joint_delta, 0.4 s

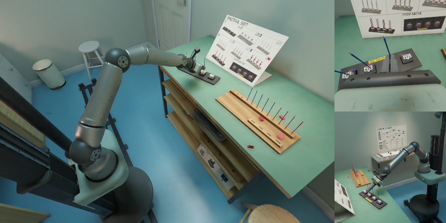R joints -34 49 -24 76 9 4 12, 811 225 75, 82 8 -57, 9 -100 0, 2. Torso joints 377. Base. Camera 224 -435 697, 26 58 -77, 87 -49 -8

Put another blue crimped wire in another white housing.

R500503501502500495500498
